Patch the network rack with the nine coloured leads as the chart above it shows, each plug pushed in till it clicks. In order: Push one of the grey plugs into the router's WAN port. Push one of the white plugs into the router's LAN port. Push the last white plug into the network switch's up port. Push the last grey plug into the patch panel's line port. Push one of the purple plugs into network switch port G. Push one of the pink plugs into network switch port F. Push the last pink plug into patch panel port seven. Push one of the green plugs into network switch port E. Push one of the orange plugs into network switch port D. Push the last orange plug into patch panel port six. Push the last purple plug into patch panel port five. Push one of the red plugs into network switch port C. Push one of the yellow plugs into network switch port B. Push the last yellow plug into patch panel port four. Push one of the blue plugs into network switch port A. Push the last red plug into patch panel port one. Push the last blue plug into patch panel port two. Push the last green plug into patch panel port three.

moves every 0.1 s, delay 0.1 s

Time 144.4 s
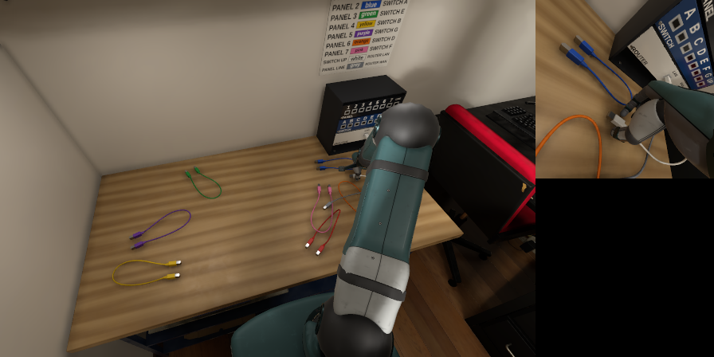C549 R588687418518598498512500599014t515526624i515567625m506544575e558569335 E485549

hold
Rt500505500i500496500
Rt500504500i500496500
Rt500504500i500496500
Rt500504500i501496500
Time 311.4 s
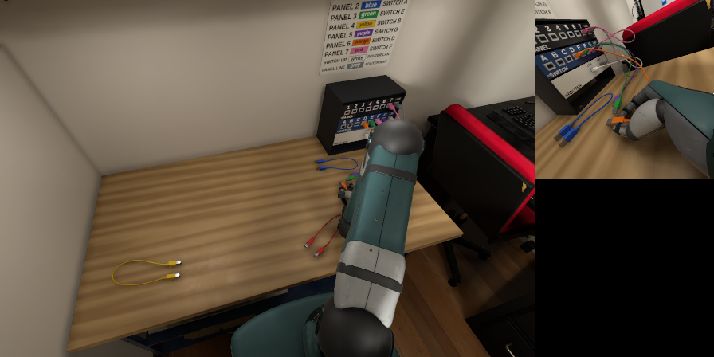C549 R574689403470541586595500533003t516534624i516560625m507544568e561583342 E485549

R502487500t503522492i504478491m500500498
R504473500499501500500t503524490i505476489m500500497
R507457501498501501500i503476489
R510445502497502501500t503524490m500500497
R514441505496502501500m500501498
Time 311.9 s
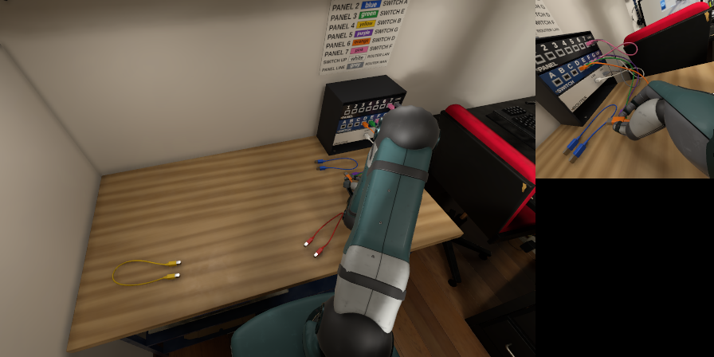C549 R576675404471542586595501531000t516536624i516559625m507544565e559571336 E485549

R519443509496503501500m500501498
R525447514496503502500
R531450518495504502500
R536456522495504502500
R540461526495504502500
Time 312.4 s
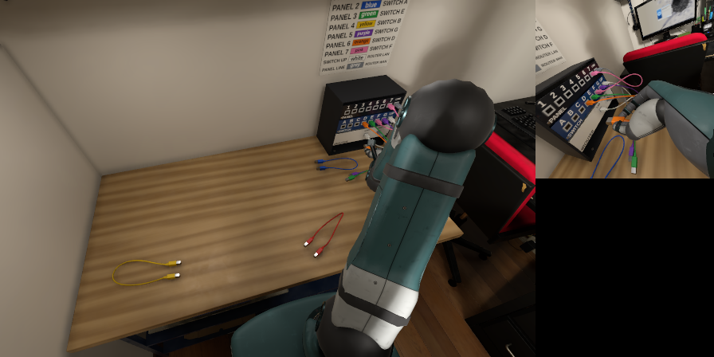C549 R590645411475548584597506525001t517536624i516559625m507545563e554549315 E485549

R542466530496504501500
R542472533498504501500
R537485540502502499500
R529498547506500496500
R518509549508499495500
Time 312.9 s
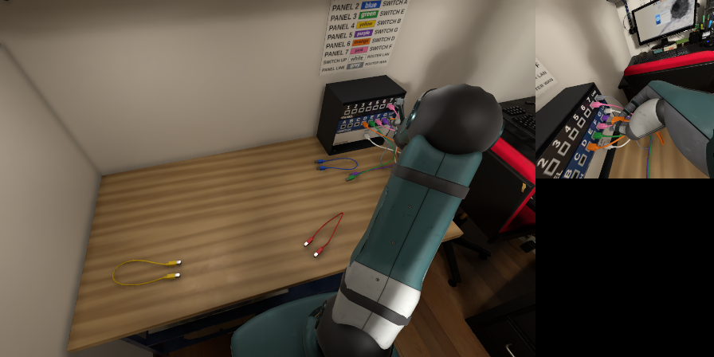C549 R610631431480550584598508519001t517536624i516559625m507545563e558551316 E485549

R508515545508498495500
R502514535507498496500
R499511524505498498500t501524490
R498506512503499499500
hold
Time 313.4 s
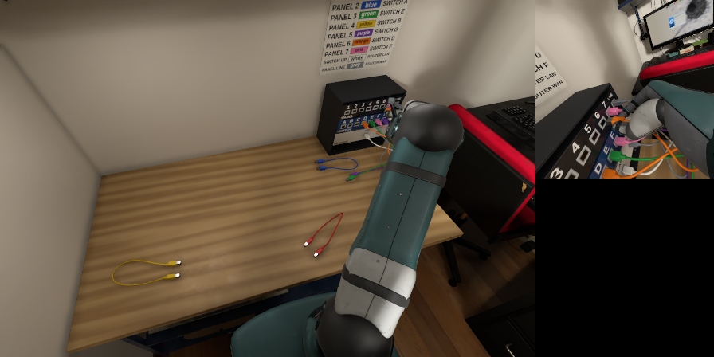C549 R613637450479542588597500523001t517536624i516559625m507545563e564567330 E485549

R500501500
hold
hold
hold
Rt501522491i504478490
R499499501497499498500t501519493i504481492
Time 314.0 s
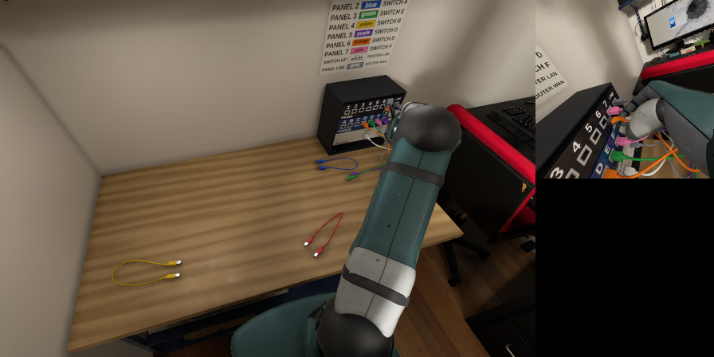C549 R613637451479541589597499523001t516536624i516559625m507545563e564568331 E485549

R499497503493497495500t500517494i502483493
R499496504492497494500t501515495i500484494
R499497503493497495500t502514495i500485494
R500498503496498497500i502486495
R501500503t503514495i502487495
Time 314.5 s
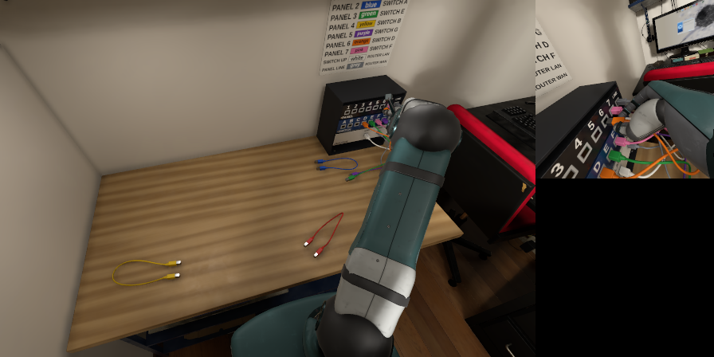C549 R612636452479552583596495528001t515535624i516559625m507545563e564567331 E485549

R500501503t502513496
R500502503i502488496
R500501503
R501501503
R500500503
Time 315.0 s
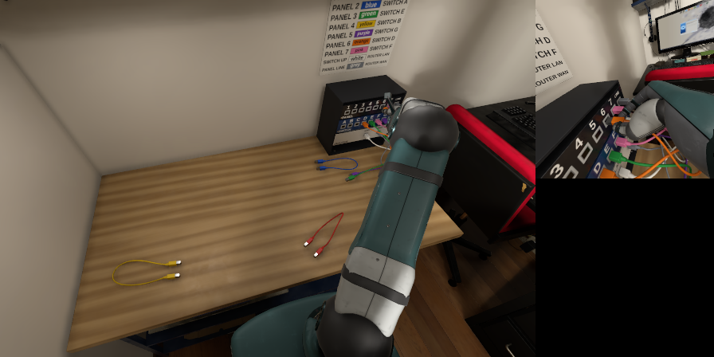C549 R612637453478553582596494529002t516535624i517559625m507545563e564569332 E485549

R499500503t501512496
R498499503500499500500
R496498503
R493498503
R492498503500499500500
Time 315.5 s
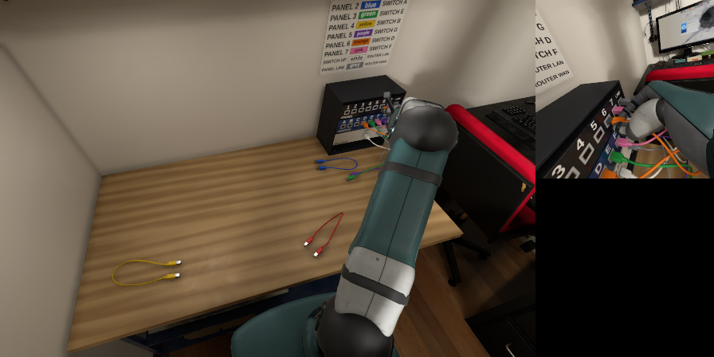C549 R612636454478553582595494529002t516535624i516559625m507545563e563569333 E485549

R494498504
R496499504
R497500503
hold
hold
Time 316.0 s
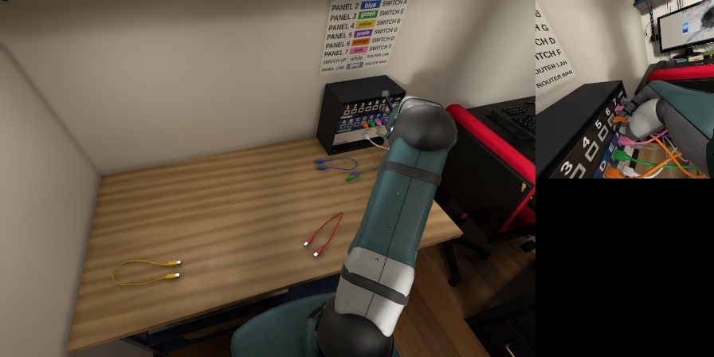C549 R610636455477553582595494530001t516535624i516559625m507545563e563568333 E485549

hold
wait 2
R498500503t503520493i503479491
Rt505530486i506469484
R498501503t505532485i507469483
R499501503
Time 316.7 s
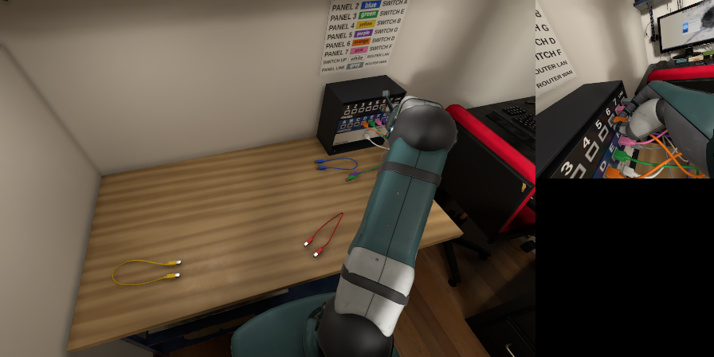C549 R611636455477553582595494530001t516536624i516559625m507545563e563568333 E485549

R498500504
R497500504
R496500506500499500500
R495500508
R494500509
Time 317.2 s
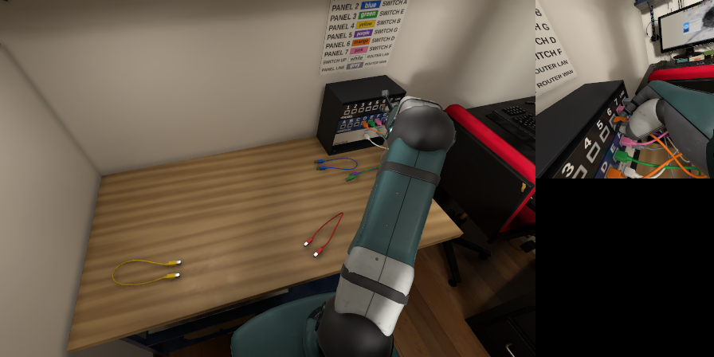C549 R610636456477553582595494530000t516536624i516558625m507545563e563569333 E485549

R494501510500499499500
R493501512500498499500
R492501513t504532484
R491501512
hold
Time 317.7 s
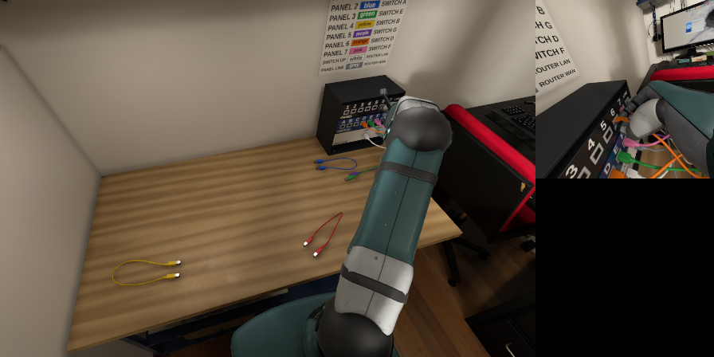C549 R609636458476554581595494531000t514538623i516560625m507545563e562570335 E485549

R495501507
R497502504500500500500
R497502503
R497501504
R498501504
